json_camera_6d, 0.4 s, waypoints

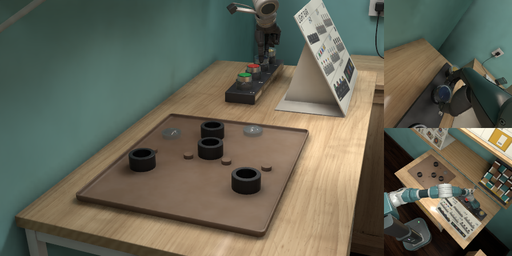R 233 -237 1591, 4 92 39, 25 -39 89, 43, tips 15 16 124, 24 74 125, 6 73 125, -10 43 56, -22 42 50. Base. Camera 494, -3 -92 -39
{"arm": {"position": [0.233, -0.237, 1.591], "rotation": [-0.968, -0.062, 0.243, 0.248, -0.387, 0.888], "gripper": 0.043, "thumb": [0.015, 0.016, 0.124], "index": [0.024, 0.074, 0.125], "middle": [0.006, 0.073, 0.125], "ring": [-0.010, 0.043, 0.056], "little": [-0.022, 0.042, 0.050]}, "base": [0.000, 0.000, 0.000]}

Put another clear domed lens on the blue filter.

{"arm": {"position": [0.232, -0.236, 1.591], "rotation": [-0.968, -0.063, 0.243, 0.248, -0.387, 0.888], "gripper": 0.050, "thumb": [0.015, 0.013, 0.125], "index": [0.025, 0.077, 0.125], "middle": [0.006, 0.076, 0.125], "ring": [-0.010, 0.043, 0.056], "little": [-0.021, 0.041, 0.051]}, "base": [0.000, 0.000, 0.000]}
